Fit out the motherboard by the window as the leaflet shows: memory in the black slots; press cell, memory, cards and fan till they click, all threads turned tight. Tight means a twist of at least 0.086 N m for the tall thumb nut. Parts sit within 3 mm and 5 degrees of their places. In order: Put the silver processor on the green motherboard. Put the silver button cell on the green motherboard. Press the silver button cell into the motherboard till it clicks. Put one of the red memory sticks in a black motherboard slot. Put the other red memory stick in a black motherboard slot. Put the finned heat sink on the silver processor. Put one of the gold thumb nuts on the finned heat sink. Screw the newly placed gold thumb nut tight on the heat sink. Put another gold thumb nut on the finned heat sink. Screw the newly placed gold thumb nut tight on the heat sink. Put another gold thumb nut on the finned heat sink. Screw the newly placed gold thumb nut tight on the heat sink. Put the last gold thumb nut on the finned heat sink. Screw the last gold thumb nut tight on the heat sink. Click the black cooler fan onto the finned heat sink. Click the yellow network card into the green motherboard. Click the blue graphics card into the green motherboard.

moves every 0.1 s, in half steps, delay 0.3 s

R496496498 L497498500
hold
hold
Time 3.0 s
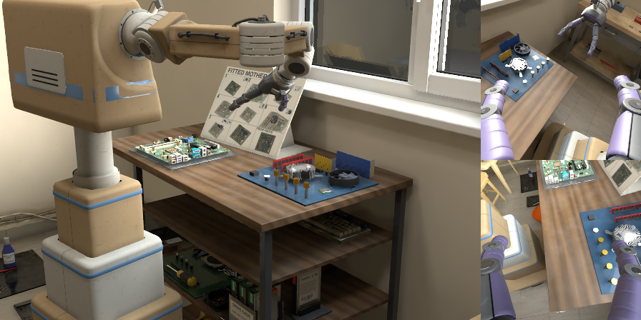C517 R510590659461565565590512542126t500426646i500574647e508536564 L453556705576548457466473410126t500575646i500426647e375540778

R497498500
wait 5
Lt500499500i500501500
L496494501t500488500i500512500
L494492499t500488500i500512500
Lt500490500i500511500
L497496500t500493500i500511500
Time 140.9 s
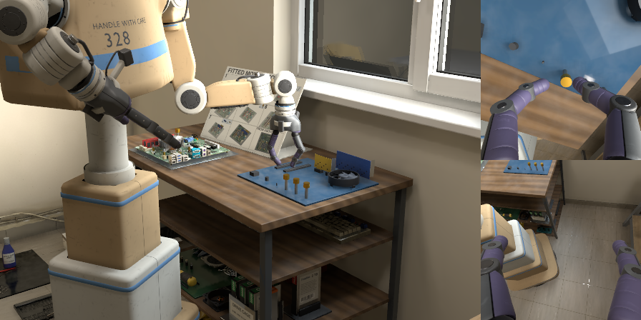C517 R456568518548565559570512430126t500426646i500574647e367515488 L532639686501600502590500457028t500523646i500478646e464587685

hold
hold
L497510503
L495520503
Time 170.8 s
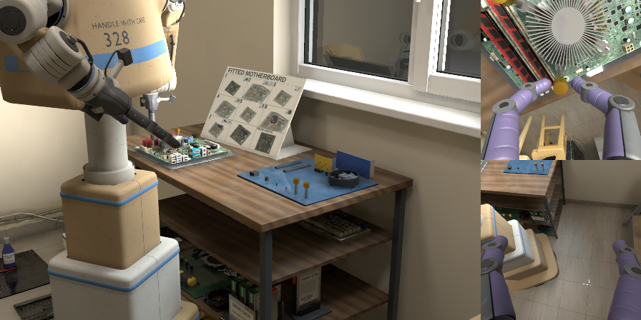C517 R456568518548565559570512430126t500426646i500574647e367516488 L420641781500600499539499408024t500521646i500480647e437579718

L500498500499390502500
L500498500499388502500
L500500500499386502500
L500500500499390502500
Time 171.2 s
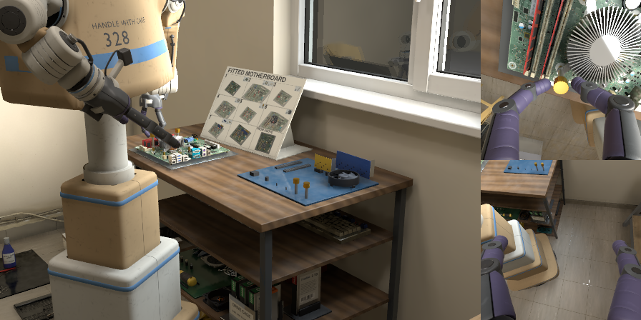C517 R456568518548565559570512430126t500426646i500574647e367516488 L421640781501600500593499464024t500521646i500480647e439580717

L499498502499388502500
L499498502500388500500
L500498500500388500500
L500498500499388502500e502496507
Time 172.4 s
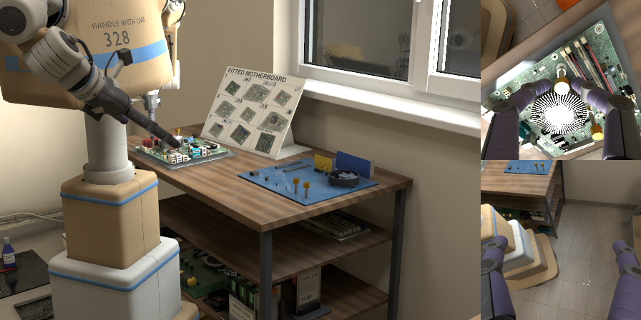C517 R456568518548565559570512430126t500426646i500574647e367516488 L420640781500600500488500599024t500521646i500480647e441577722

hold
Lt500494500i500505500
Lt500500499i500505500
Li500505500
Lt500493497i500507497
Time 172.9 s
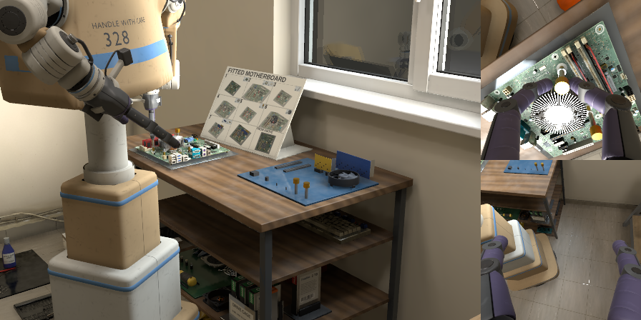C517 R456568518548565559570512430126t500426646i500574647e367516488 L421640781500600500488500599016t500517647i500484647e441577722

Lt500483494i500518491
Lt500475489i500529483
L500498500500504500500t500475488i500532482
L500498500500530500500
L498498499500560500500i500532481
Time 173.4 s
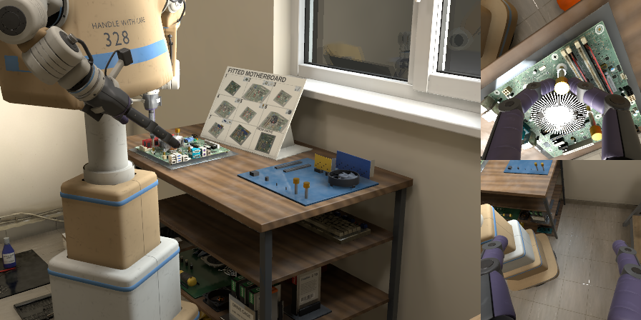C517 R456568519548565559570512430126t500426646i500574647e367516488 L420641781500600500488500599011t500515646i500487646e441577722

L498498499500584500500
L498498499500602500500
L500498500501612498500
L500498500501612498500
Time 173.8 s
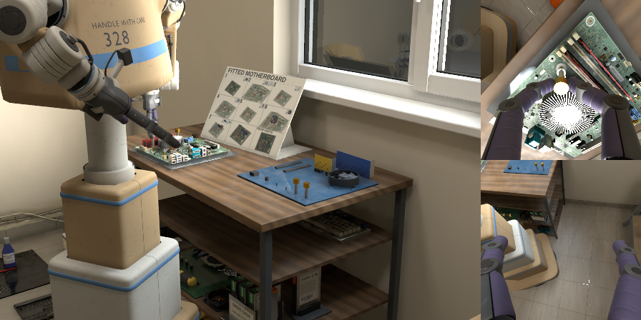C517 R456568519548565559570512430126t500426646i500574647e367516488 L420641781500600500517500599011t500514646i500487646e441578721

L500498500501614498500
L500498500500612500500
L500498500500612500500
L500498500501612498500
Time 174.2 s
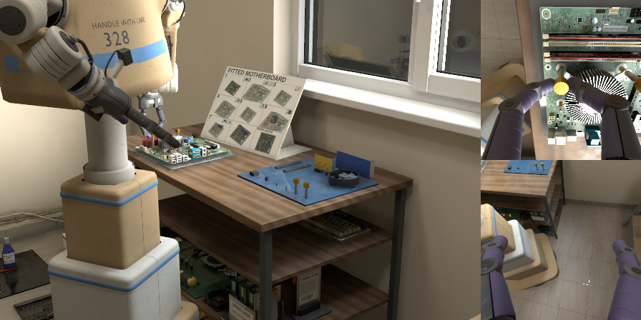C517 R456568518548565559570512430126t500426646i500574647e367516488 L420641782500600499588500548011t500514646i500487646e440579718

L500498500501612498500
L500498500501614498500
L500498500500614500500
L500498500500612500500
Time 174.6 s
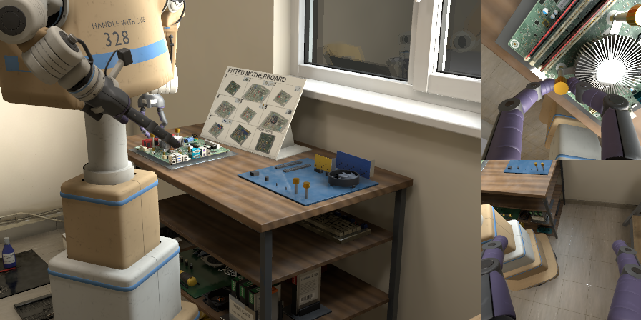C517 R456568519548565559570512430126t500426646i500574647e367516488 L420641782500600500595500469011t500514646i500487646e439580717

L500498500500612500500
L500498500499610498500e488492513
L500498500499610498500
L500498500500614500500
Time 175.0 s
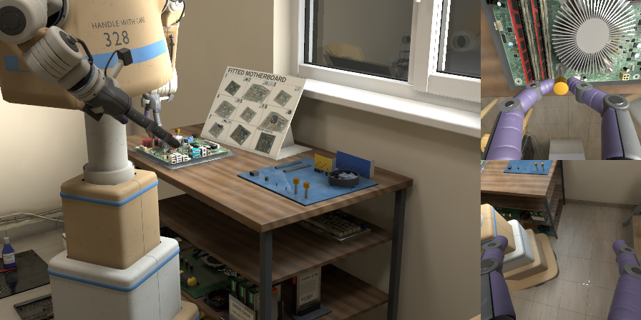C517 R456568518548565559570512430126t500426646i500574647e367516488 L421641782499600500550500414011t500514646i500487646e438580717

L500498500500612500500
L500498500498610499500e476482520
L500498500498612499500
L500498500498614499500
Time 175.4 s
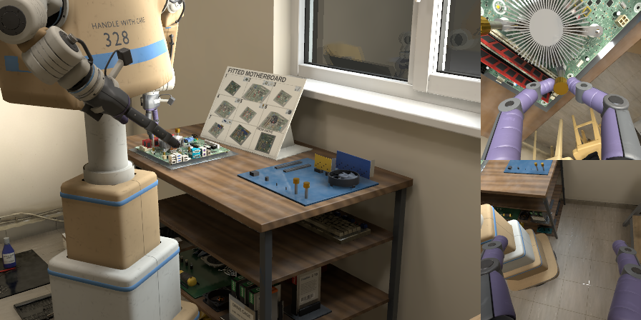C517 R456568518548565559570512430126t500426646i500574647e367516488 L421641782499600500462500408011t500514646i500487646e435578720

L500498500499612498500
L500498500499612498500
L500498500500610500500
L500498500500608500500
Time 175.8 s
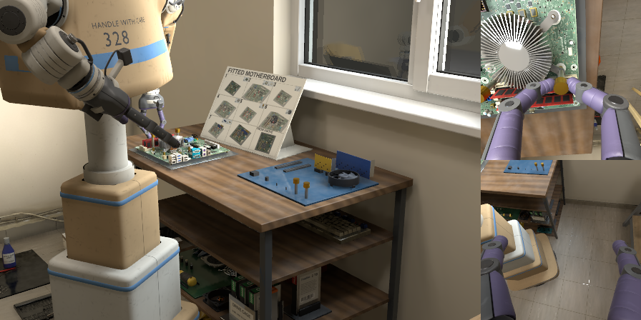C517 R456568518548565559570512430126t500426646i500574647e367516488 L421641782500600500406500466011t500514646i500487646e429573724

L501498498498602499500
L500498500498586499500
L501498502501554498500
hold
